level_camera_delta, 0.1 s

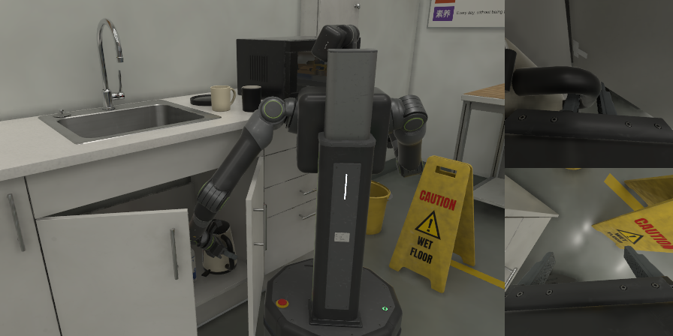R 658 630 1814, 10 99 12, 99 -9 -15, 110. L -95 918 1427, 71 65 28, 40 -3 -92, 23. Camera 1246, 0 35 94, 100 1 0

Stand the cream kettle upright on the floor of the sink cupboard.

R500500500 L491510528503485501477
